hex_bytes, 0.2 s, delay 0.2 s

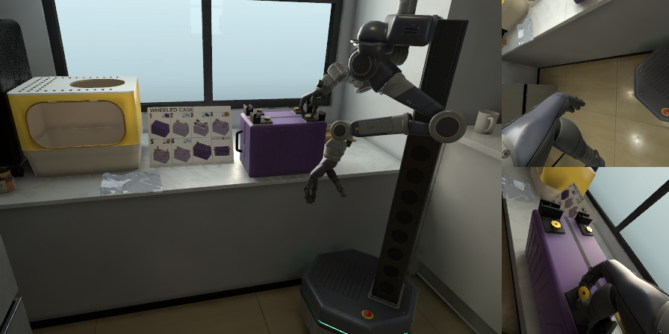R 279 431 1556, 1 100 0, -79 1 61, 20, tips 15 30 124, 24 64 125, 7 65 125, -10 43 56, -22 42 51. L 283 579 1050, 25 86 -44, 80 -44 -41, 96, tips 15 12 123, 21 -106 124, 4 -106 125, -13 -107 122, -28 -104 102. Base. Camera 1392, 1 41 91, 100 -3 0

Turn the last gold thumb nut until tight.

8078077D48017F44EBB9A800800800802814802800810803800800800800800800800800800800800800000800800800800800800800800800800800800800800800800800800
